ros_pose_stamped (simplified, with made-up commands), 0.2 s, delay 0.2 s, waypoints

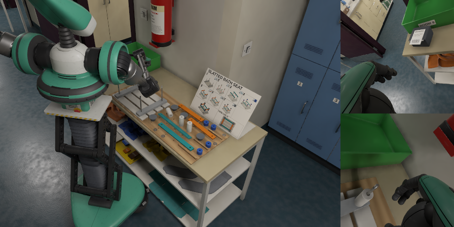R 586 -165 199, 4 -2 -100, 100 -1 4, 42, tips 15 18 124, 23 75 125, 7 75 125, -10 40 66, -22 39 60. L 329 379 331, -1 0 -100, -100 -1 1, 96, tips 15 12 123, 21 -106 124, 4 -106 125, -13 -107 122, -28 -104 102. Base. Camera -1022 -634 1220, 75 13 -65, 18 -98 2
right_pose: {position: {x: 0.5857, y: -0.1648, z: 0.1987}, orientation: {x: 0.710, y: 0.703, z: 0.006, w: 0.020}}
right_gripper: {position: 0.0418}
right_thumb: {thumb_x: 0.0151, thumb_y: 0.0183, thumb_z: 0.1243}
right_index: {index_x: 0.0234, index_y: 0.0749, index_z: 0.1250}
right_middle: {middle_x: 0.0068, middle_y: 0.0753, middle_z: 0.1255}
right_ring: {ring_x: -0.0101, ring_y: 0.0399, ring_z: 0.0658}
right_little: {little_x: -0.0216, little_y: 0.0388, little_z: 0.0599}
left_pose: {position: {x: 0.3286, y: 0.3786, z: 0.3306}, orientation: {x: 0.710, y: -0.704, z: 0.000, w: 0.003}}
left_gripper: {position: 0.0960}
left_thumb: {thumb_x: 0.0151, thumb_y: 0.0120, thumb_z: 0.1231}
left_index: {index_x: 0.0211, index_y: -0.1057, index_z: 0.1242}
left_middle: {middle_x: 0.0040, middle_y: -0.1062, middle_z: 0.1253}
left_ring: {ring_x: -0.0125, ring_y: -0.1069, ring_z: 0.1215}
left_little: {little_x: -0.0281, little_y: -0.1044, little_z: 0.1022}
base: {forward: 0.0000, left: 0.0000, turn_left: 0.000}

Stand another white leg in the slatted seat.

right_pose: {position: {x: 0.5177, y: -0.2382, z: 0.1987}, orientation: {x: 0.735, y: 0.678, z: 0.001, w: 0.012}}
right_gripper: {position: 0.0420}
right_thumb: {thumb_x: 0.0151, thumb_y: 0.0185, thumb_z: 0.1243}
right_index: {index_x: 0.0243, index_y: 0.0741, index_z: 0.1249}
right_ring: {ring_x: -0.0101, ring_y: 0.0400, ring_z: 0.0655}
right_little: {little_x: -0.0212, little_y: 0.0393, little_z: 0.0596}
left_pose: {position: {x: 0.3293, y: 0.3787, z: 0.3314}, orientation: {x: 0.707, y: -0.707, z: 0.000, w: 0.000}}
base: {forward: -0.0001, left: 0.0000, turn_left: 0.000}
